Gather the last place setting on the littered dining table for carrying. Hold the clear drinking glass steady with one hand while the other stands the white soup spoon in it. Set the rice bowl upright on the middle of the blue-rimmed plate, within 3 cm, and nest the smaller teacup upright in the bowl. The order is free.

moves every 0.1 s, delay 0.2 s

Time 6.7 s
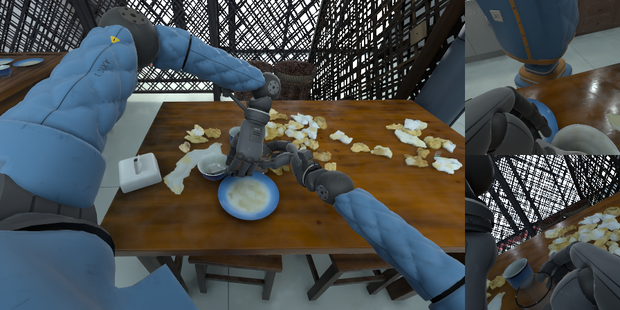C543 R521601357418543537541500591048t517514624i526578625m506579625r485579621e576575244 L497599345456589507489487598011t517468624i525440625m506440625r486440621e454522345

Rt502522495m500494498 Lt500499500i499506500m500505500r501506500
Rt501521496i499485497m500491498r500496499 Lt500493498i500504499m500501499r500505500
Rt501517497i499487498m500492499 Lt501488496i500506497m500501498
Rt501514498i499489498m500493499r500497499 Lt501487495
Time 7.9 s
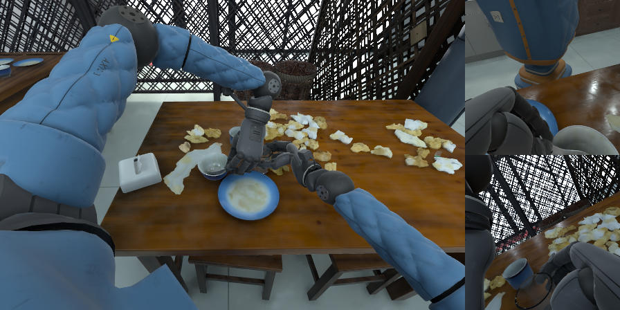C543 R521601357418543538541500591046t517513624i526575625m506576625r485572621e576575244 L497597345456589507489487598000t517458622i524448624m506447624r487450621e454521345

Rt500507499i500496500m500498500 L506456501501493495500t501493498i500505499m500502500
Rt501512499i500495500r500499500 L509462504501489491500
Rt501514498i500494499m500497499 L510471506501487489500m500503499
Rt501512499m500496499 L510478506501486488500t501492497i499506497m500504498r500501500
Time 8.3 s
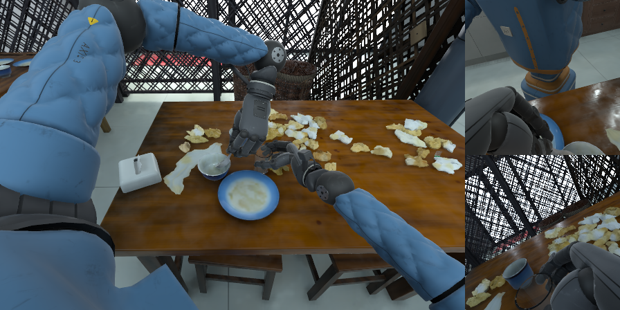C543 R521601357418543538541499591047t517512624i526575625m506576624r485572621e576575244 L499580345459591506484486598000t517457622i524447624m506447624r487451621e450514343

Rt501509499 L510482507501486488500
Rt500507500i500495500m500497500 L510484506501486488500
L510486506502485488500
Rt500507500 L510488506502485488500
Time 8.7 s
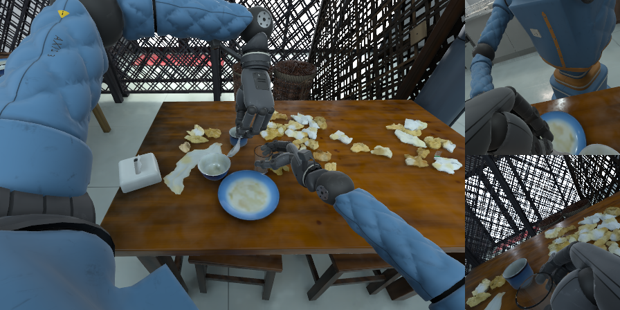C543 R521601357418543537541500591045t517514624i526575625m506576625r485572621e576575244 L504570348475597501462490592000t517457622i524447624m506447624r487452621e442512342

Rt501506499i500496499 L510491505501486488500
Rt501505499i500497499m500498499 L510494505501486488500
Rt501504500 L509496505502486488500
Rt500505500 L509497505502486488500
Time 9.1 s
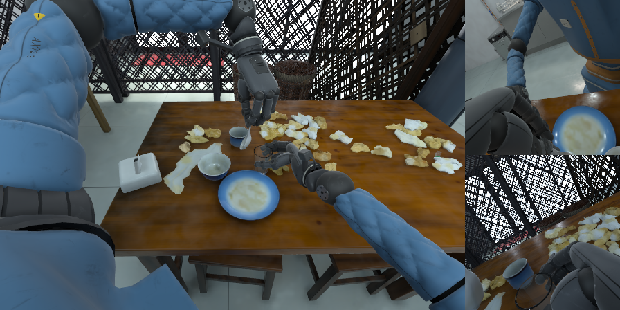C543 R521601357418543537541499591046t517513624i526574625m506576625r485572621e576575244 L510566351493600499441497581000t517457622i524447624m506447624r487452621e433514341

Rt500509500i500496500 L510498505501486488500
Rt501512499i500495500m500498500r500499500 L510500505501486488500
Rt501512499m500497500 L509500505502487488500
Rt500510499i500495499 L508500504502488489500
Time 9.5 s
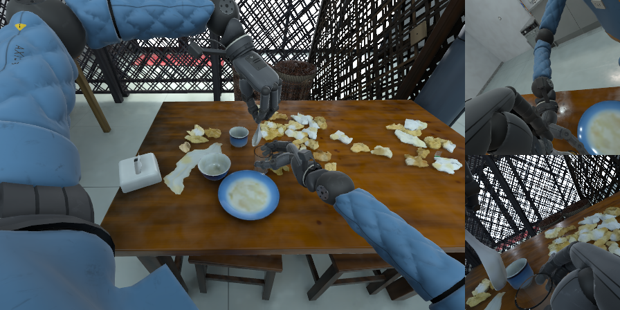C543 R521601357418543537541500591046t517512624i526575625m506575624r485572621e577575244 L515565354511599501425507566000t517457622i524447624m506447624r487452621e425517340

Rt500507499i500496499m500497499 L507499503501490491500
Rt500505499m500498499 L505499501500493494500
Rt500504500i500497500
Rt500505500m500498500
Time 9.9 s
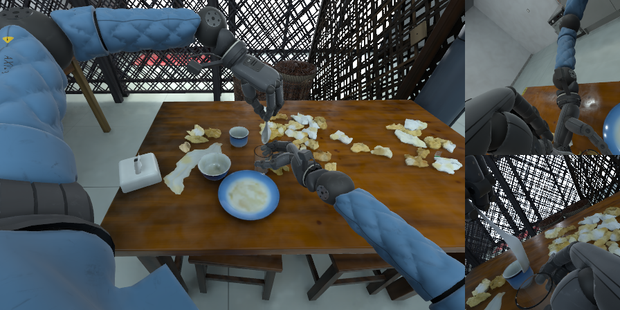C543 R521601357418543537541499591046t517513624i526575625m506576625r485572621e577575244 L519565357526596507417519552000t517457622i524447624m506447624r487452621e418522338

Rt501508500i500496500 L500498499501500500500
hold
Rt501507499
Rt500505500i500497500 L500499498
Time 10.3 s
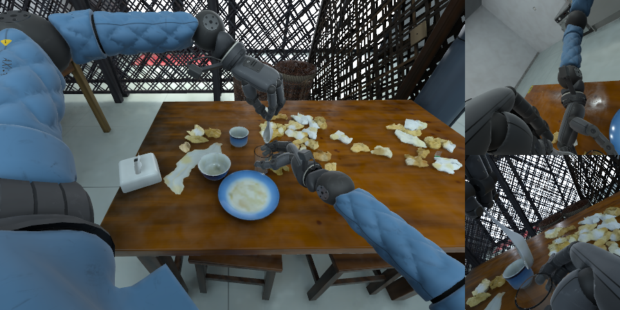C543 R521601357418543538541499591046t517512624i526574625m506575625r485572621e577575244 L520565357528596508416521549000t517457622i524447624m506447624r487452621e417522338

Rt500504500 L500501498497500502500
Rt500503500i500498499 L501502499494501504500
Rm500499500 L502504500491502506500
L502506499490501507500
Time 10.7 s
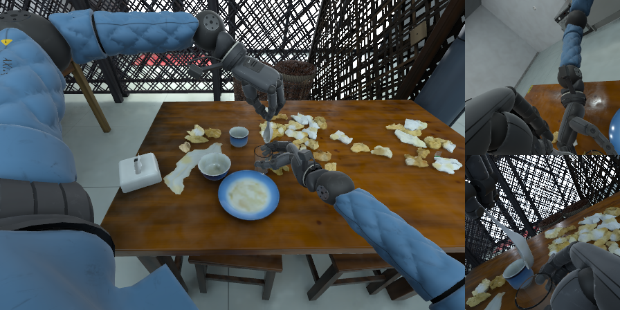C543 R521601357418543538541499591047t517512624i526575625m506575625r485572621e577575244 L520566357527596506415521549000t517457622i524447624m506447624r487452621e418522338

Rt500506500i500497500 L502513499491501507500
Rt500510499i500496499m500498499 L501519499494501505500
Rt500511499 L501524499497500502500
Rt500509499 L500527498
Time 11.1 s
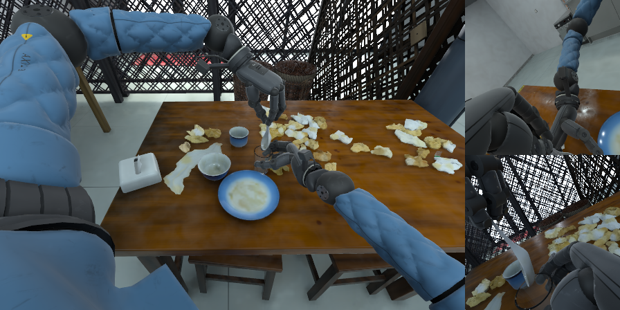C543 R521601357418543538541500591047t517512624i526575625m506575625r485572621e577575244 L520570357518598492414519548000t517457622i524447624m506447624r487452621e425521341

Rt500507500i500496500 L499525498500500500500
Rt500508500 L499521499
L500515499
L500510498t501494498i500505499m500503499
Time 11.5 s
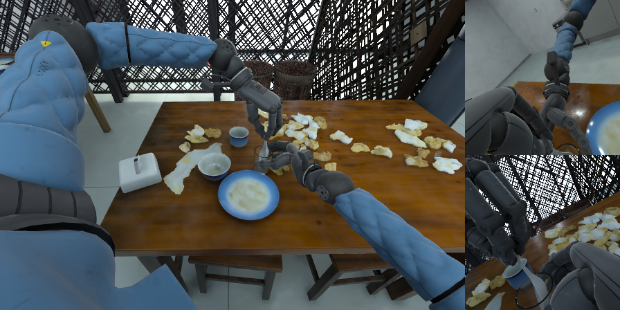C543 R521601357418543537541500591046t517513624i526575624m506576625r485572621e577575244 L520582357516598489414519548000t517457622i524447624m506447624r487452621e427525342

Rt500507499 Lt500498500i500502500m500501500
Rt500506500 Lt500501500i500499500m500499500r500499500
Rt500505500i500497500m500498500 Lt500501500r500498500
Lt500502499i500498499m500498499r500497500
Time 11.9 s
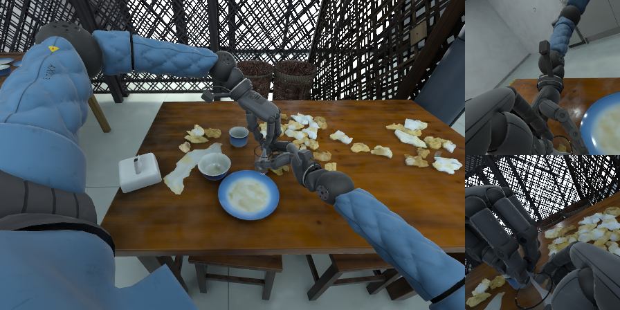C543 R521601357418543537541500591046t517513624i526575625m506576625r485572621e577575244 L520587357516598489414519548000t517458623i524447625m506447625r487452621e428527343

L500498499t500502500i500497500m500497500r500497500
Lt500506500i501494500m500492500r499493500
Lt500511501i501490501m500489500r499487500
Rt501505499 Lt500510501r499489500
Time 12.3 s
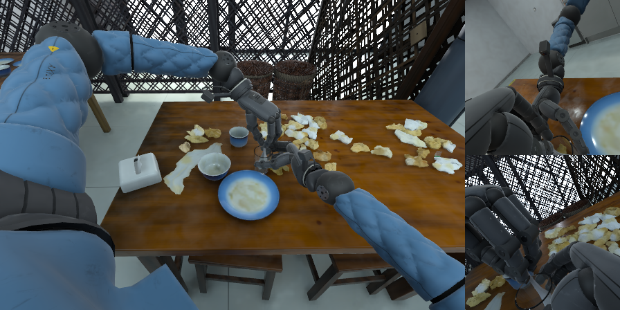C543 R521601357418543538541499591046t517512624i526575625m506575625r485572621e577575244 L520587357516598489414519548000t517460622i524445624m506445624r487449621e427527343

Lt500507501r499491500
Li500498500m500499500r500495500
Rt500504500 L500497498t500502500
Ri500498499 L500488498
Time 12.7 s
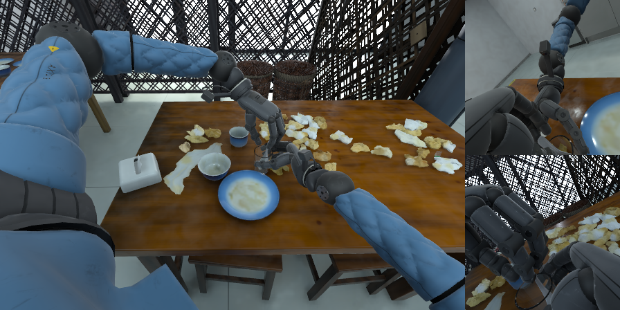C543 R521601357418543538541499591046t517512624i526575625m506575625r485572621e577575244 L520587357516598489414519548019t517470623i525435625m506434624r486437621e428527343

L498479498t500502500i500498500m500499500r500498500
L490474497500497499500t500508500i501493500m500493500r499493500
Rt500505500i500498500 L480477497500494498500t500511500i501489500m500489500r499489500
Rt500502500i500499500m500499500 L466492495499490496500
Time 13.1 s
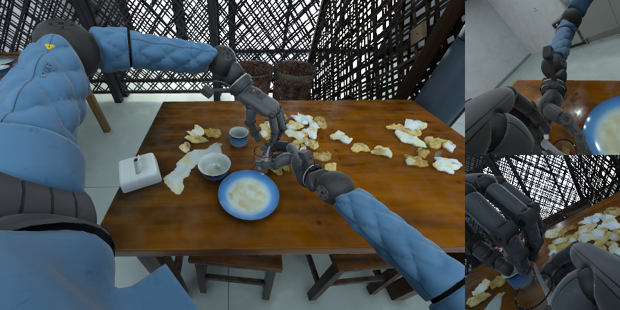C543 R521601357418543537541500591047t517512624i526574625m506575625r485571621e576575244 L520583357516598489414519548022t517472624i525434625m506434624r486433621e427525342

R499497498t500499500i500501500m500501500r500501500 L456509493499487495500
Rt500498500m500502500r500502500 L451517492499486494500
Rt500498500i500502500m500502500r500503500 L451517492499486494500
Rt500497500i500503500m500503500r500503500 L452517491498486494500
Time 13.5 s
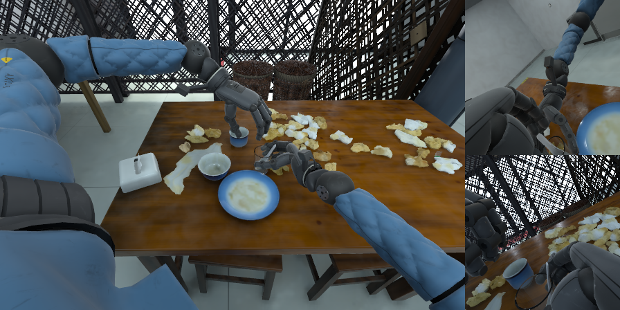C543 R521601357418543537541500591048t517511624i526575625m506575625r485572621e576575244 L507580355523597491409524535042t517483624i526423625m506423624r485423621e408532335

R501497497t500495500i501507500m500507500r499507500 L452517491498486495500e464555450
R508494494t500491500i501513500m500513500r499515500 L454517492499487495500e472544449
R517490489t500490500i501514500m500514500r499516500 L458515493499488495500
R527485485t500494500r499512500e526490488 L468511494499490497500
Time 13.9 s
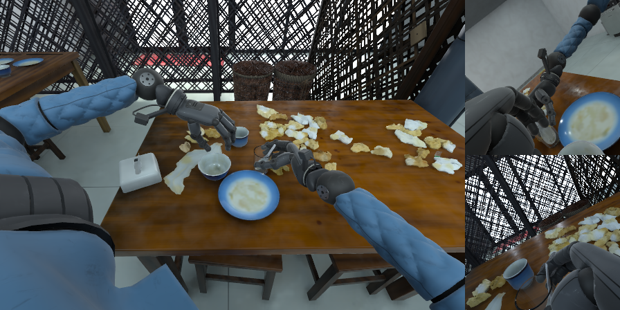C543 R522600357418543537541499591055t517508624i526579625m506580625r485576621e577575244 L486588352533594496407534514043t517483624i526423625m506423624r485423621e388558315

R532480480t500500499i500503500m500503500r500505500e532484484 L478507496500493498500
R531481474t500499500i500503500m500503500r500504500 L489503497
R526484471
R518487474
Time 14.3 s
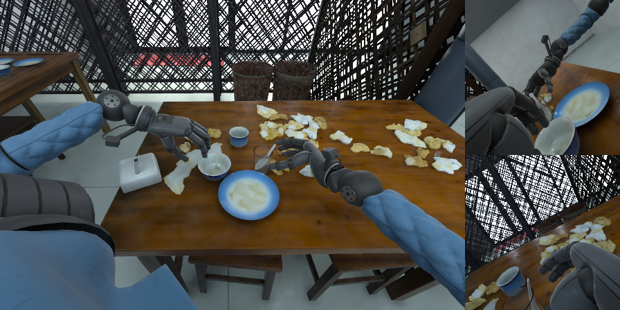C543 R533595352418543538541499591077t517500624i528592625m506593625r483592621e588571238 L471594351539592501408539499043t517483624i526423625m506423624r485423621e381570297

R510491481
R504495489 L499498499
hold
hold
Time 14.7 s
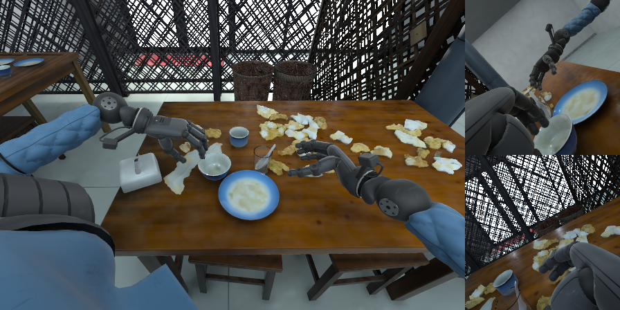C542 R541590342418543538542499591080t516498624i528594625m506595625r483595621e598571229 L471594350539592501408539499043t517483624i526423625m506423624r485423621e380570296

hold
hold
hold
R505496490 L503506499
R511494480 L506514499
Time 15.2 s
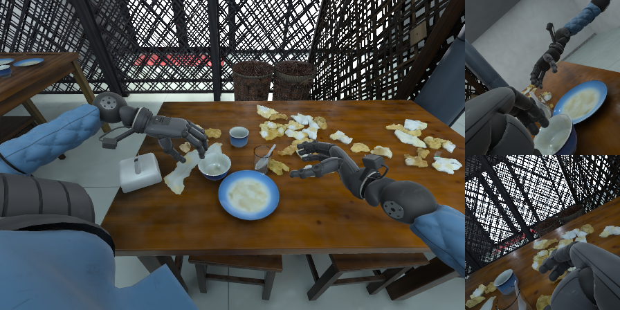C543 R542590341418543538541500591080t516498624i528594625m506595625r483595621e599571228 L470594351539592501408539499043t517483624i526423625m506423624r485423621e380570296

R518493470e520495474 L508518499499500500500
R522491463 L508518499t500496500i500503500m500503500r500503500
R525489458 L506514499t500494500i499505500m500505500r500505500
R525489456 L504509499t500494500i499505500r500505500
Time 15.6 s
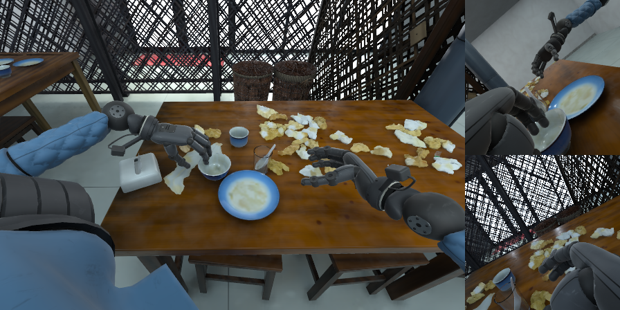C543 R546588334418543538541500591080t516498624i528594625m506595625r483595621e604571221 L473600351539592500408539499043t517483624i526423625m506423624r485423621e381571297

R525488456 L502504499t500496500i499505500m500505500r500505500
R525488456e519483457 L501500499t500496500i499506500m500505500r500505500
R525488456e516481456 Li499506500m500505500r500505500
R526489456 Lt500496500i499506500m500505500r500505500
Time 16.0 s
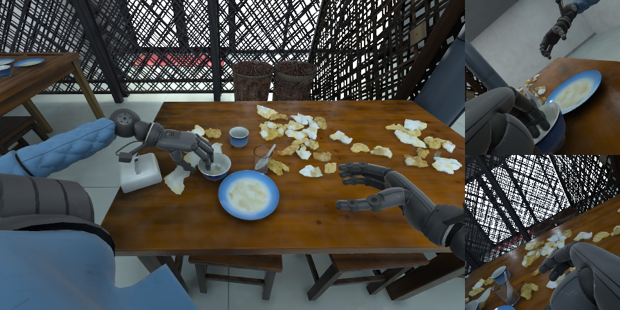C542 R559583313418543538542499591080t516498624i528594625m506595625r483595621e614567202 L475605351539592500408539499031t517477624i526429625m506429624r485429621e382572298

R526489456 Lt500496500i499506500m500505500r500506500
R526488457 Lt500496500i499506500m500505500r501506500
R525489457 Lt500496500i499506500m500505500r500503500
R525489457 Lt500496500i499506500m500505500r500499500
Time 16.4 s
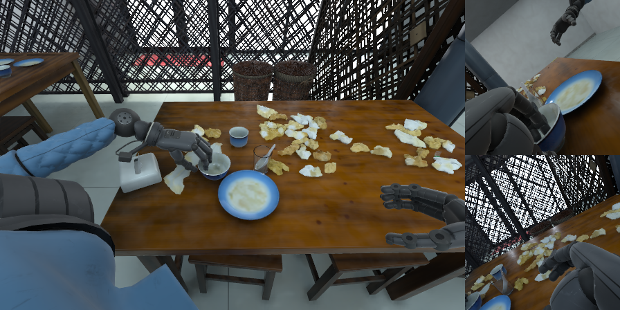C542 R571579295418543538542499591080t516498624i528594625m506595625r483595621e619561181 L475605351539592500408539499019t517472624i525437625m506435624r486435621e382572298

R524489459 Lt500495500i499506500m500505500
R522490463 Lt500495500i499507499m500505500
R517492471 Lt500495500i500502499m500505500
R512494480 Lt500495500m500505500
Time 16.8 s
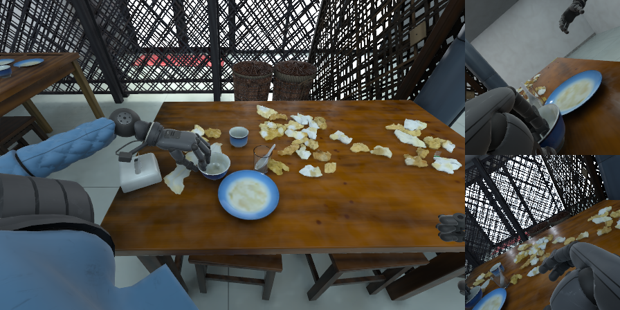C542 R581575279418543538542499591080t516498624i528594625m506595625r483595621e617559161 L475605351539592500408539499009t517468624i524443625m506441625r486436621e382572298

R506497490 Lt500499500i500501500m500503500r500501500
Lt501489496i499510497m500502498r500503499
Lt503476490i499517493m500506496r500505498
Lt504468484i498521490m500508495r500506498
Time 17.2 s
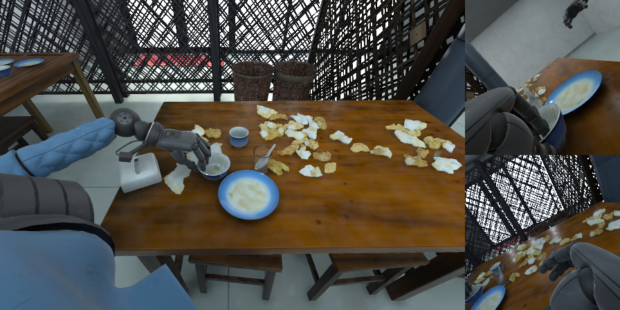C542 R586573270418543538541499591080t516498624i528594625m506595625r483595621e614557152 L475605351539592500408539499002t517464624i524445625m506446625r486436621e382572299

Lr500505499
Lt504469484i498521490m500508496r500504499
hold
Lr500505499
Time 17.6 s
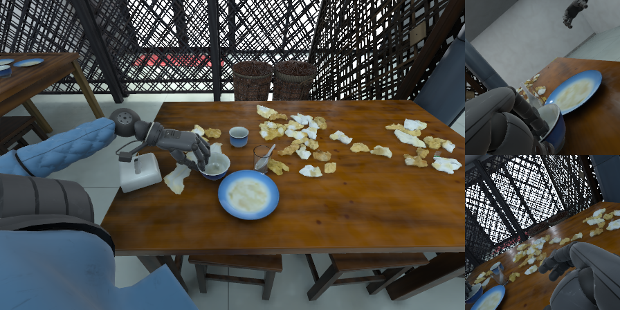C542 R586573270418543538541499591080t516498624i528594625m506595625r483595621e614557152 L475605351539592500408539499000t517462623i524447625m506447623r486437621e382572299

R500499500
hold
R500499500
L500499500
hold
R499499499
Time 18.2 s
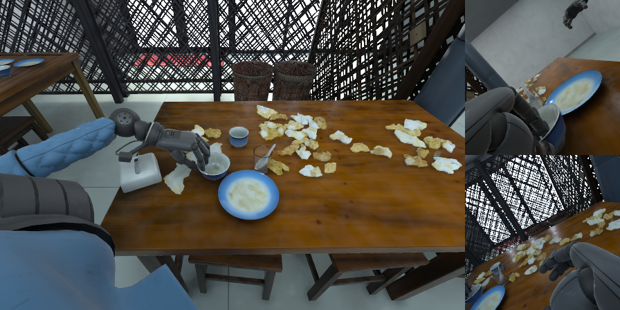C542 R587573270418543538541499591080t516498624i528594625m506595625r483595621e615557152 L475605351539592500408539499000t517462623i524447625m506447623r486438621e382572298

L499493499
L500483499
L505473495500501499500e499489507
L513465489500504498500e501488512
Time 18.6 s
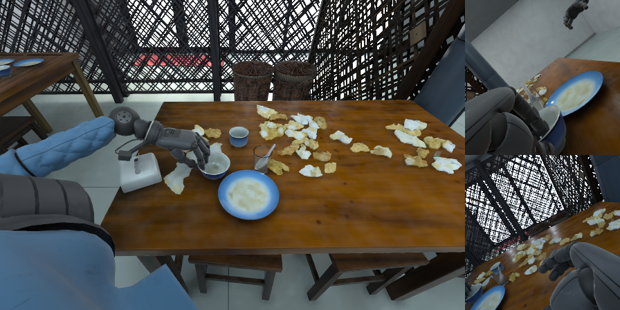C542 R586573270418543538541499591080t516498624i528594625m506595625r483595621e615557152 L475603351539592500408539499000t517462623i524447625m506447624r486438621e382572299

L521461484500507497500e505491517
L527460480500508496500e507489521
L530472477500510496500t504470485i498523488r500506498e508487523
L533490475500511495500e510488523
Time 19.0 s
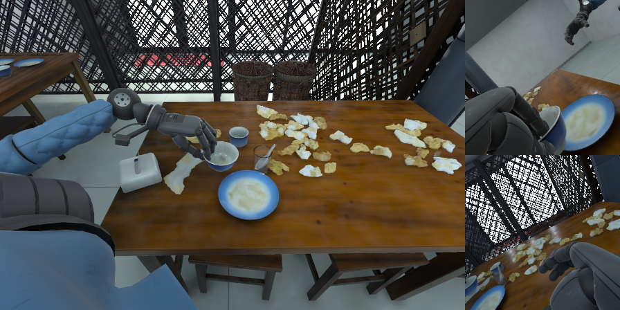C542 R587573270418543538541499591080t516498624i528594625m506595625r483595621e615557152 L482588346542591497409542505000t517461623i524446625m506447624r486438621e382568303

L531510477500510495500e511490521
L524527482500508496500e508493516
L515532488500505497500
L505527495i498522489m500507497
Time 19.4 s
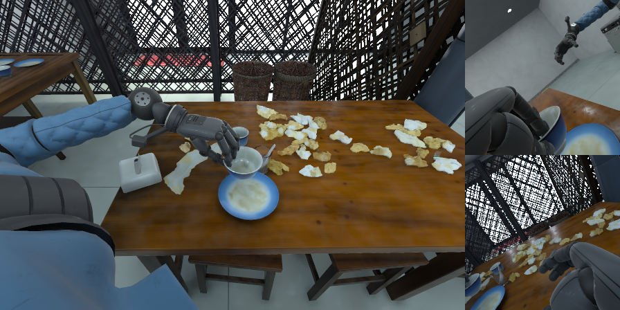C542 R586573270418543538541499591080t516498624i528594625m506595625r483595621e614557152 L496587336546588490414547519000t517462623i524447625m506447624r486438621e386563312

L500517499
L499507499
hold
hold
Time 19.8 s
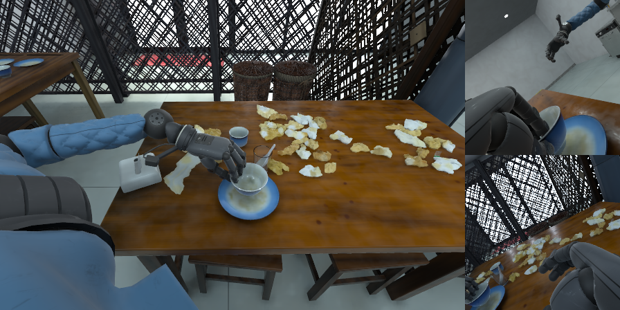C542 R586573270418543538541499591080t516498624i528594625m506595625r483595621e614557152 L499598334547587488415549521000t517462623i524447625m506447624r486438621e388563314

L499505498499500501500
L500512498498500503500
L500511498498500502500
L499507499t502477490i499517492m500505497r500504499
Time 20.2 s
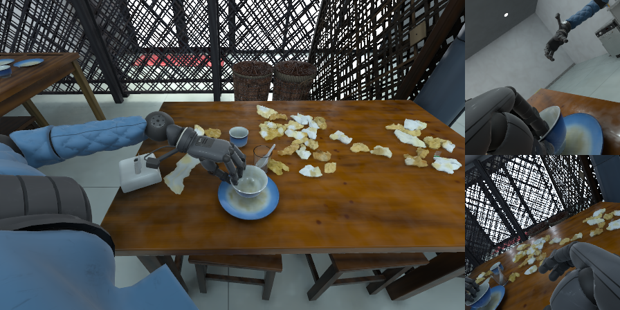C542 R586573270418543538541499591080t516498624i528594625m506595625r483595621e614557152 L499600334546588487415548521000t517462623i524447625m506447624r486438621e388563315

L499503499500500500500t501492497i500506498m500502499r500501500
Lt500501500i500499500m500499500r500499500
Lt500501500r500499500
Lt500501500i500498500m500498500r500498500
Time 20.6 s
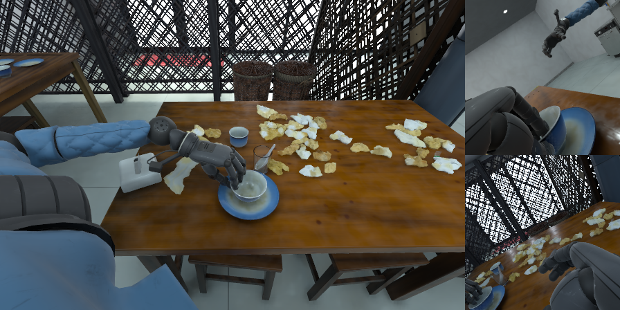C542 R586573270418543538541499591080t516498624i528594625m506595625r483595621e614557152 L499603334545588486414547520000t517462623i524446625m506447624r486438621e389563316

Lt500501500i500498500m500497500r500497500
Lt500505500i501493500m500493500r499494500
Lt500512500i501488500m500488501r499490500
Lt500512500i501487499m500487500r499490500
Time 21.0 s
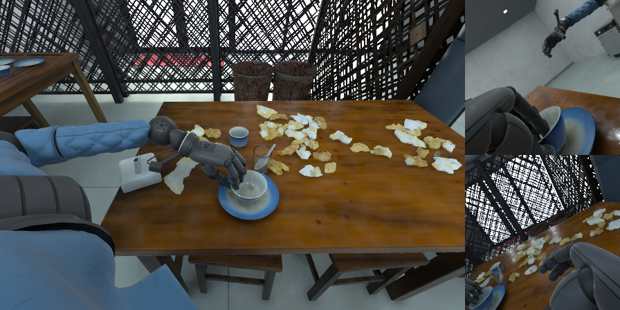C542 R586573270418543538541499591080t516498624i528594625m506595625r483595621e614557152 L499603334545588486414547520004t517465623i524444625m506445624r486436621e389563316

Lt500507500m500491500r500495499
Li500496500r500500499
Lr500503500
Lr500504500
